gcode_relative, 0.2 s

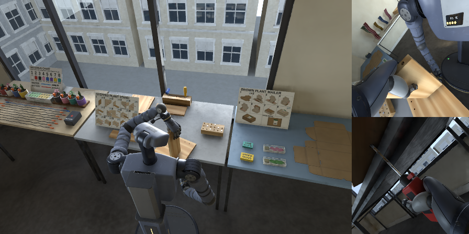R 392 -15 631, 37 93 6, 89 -38 25, 0, tips 23 33 125, 21 46 113, 6 33 95, -8 33 95, -26 45 105. L 371 -63 1038, 2 -1 -100, 54 84 0, 11, tips 19 -30 124, 22 -56 126, 8 -54 124, -11 -51 120, -27 -51 108. Base. Camera -696 -348 2225, 72 17 -67, 16 -98 -8

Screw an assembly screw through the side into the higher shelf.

T1 G91 G1 X0.3 Y0.6 Z1.4
T2 G91 G1 X0.5 Y0.6 Z-1.3 A0.0 B0.0 C0.0 S0.0
